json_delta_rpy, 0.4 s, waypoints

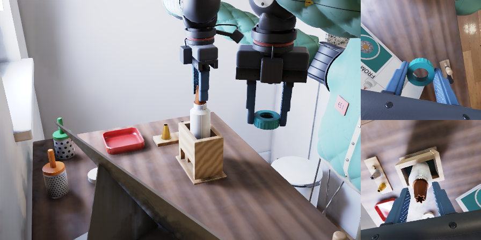R 614 29 213, 0 0 -100, -2 100 0, 39. L 575 295 261, 0 0 -100, -90 44 0, 43. Camera 860 832 538, -21 -88 -43, -97 25 -2

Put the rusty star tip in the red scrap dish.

{"right": {"position": {"x": -0.1, "y": -0.2, "z": 0.0}, "rotation": {"roll": 0.1, "pitch": -0.1, "yaw": -0.3}, "grip": 0.00}, "left": {"position": {"x": 0.4, "y": -0.6, "z": -0.2}, "rotation": {"roll": 0.1, "pitch": -0.2, "yaw": -0.2}, "grip": 0.30}}
